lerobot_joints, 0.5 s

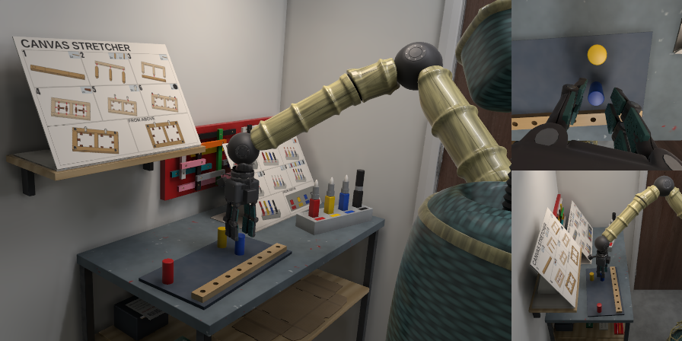R joints 135 18 36 99 -45 -58 52, 753 -84 878, 0 -1 -100, -11 -99 1, 43. Torso joints 467. Base. Camera -167 715 1368, 71 -65 -25, -66 -75 5
{"j1.pos": 135.1, "j2.pos": 18.1, "j3.pos": 36.2, "j4.pos": 99.2, "j5.pos": -45.3, "j6.pos": -57.7, "j7.pos": 52.3, "grip.pos": 38, "t1.pos": 466.5, "forward.pos": 0.0, "left.pos": 0.0, "turn_left.pos": 0.0}

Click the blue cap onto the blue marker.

{"j1.pos": 133.1, "j2.pos": 17.9, "j3.pos": 35.6, "j4.pos": 99.8, "j5.pos": -47.0, "j6.pos": -55.4, "j7.pos": 53.4, "grip.pos": 38, "t1.pos": 466.7, "forward.pos": 0.1, "left.pos": 0.0, "turn_left.pos": 0.0}
